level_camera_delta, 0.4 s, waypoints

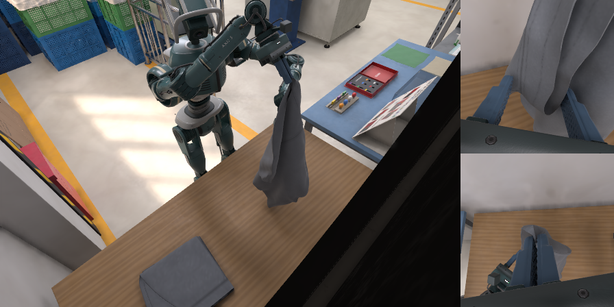R 155 475 693, 47 75 -46, -63 -8 -77, 3. L 215 812 721, 11 41 -91, -99 0 -12, 58. Base. Camera 1945, -4 76 65, 100 5 0

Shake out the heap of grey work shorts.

R500499500500500500498 L496500498500500500480 B500500500
